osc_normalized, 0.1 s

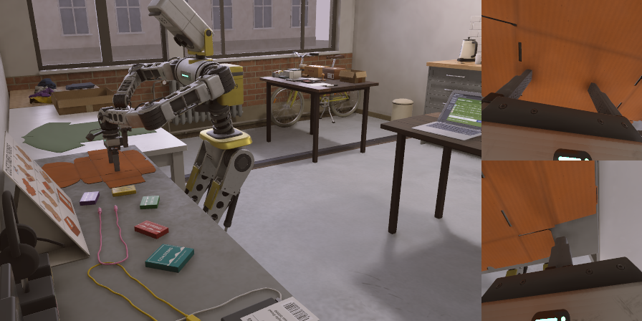R 338 -255 27, 0 0 -100, 0 -100 0, 0. L 438 -25 15, 0 0 -100, 0 -100 0, 110. Base. Camera 713 1693 563, -43 -85 -31, -89 46 -2

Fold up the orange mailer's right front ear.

[-0.002, 0.003, -0.039, 0.000, 0.000, 0.000, 1.00, -0.001, 0.004, -0.005, 0.000, 0.000, 0.000, -1.00, 0.000, 0.000, 0.000]
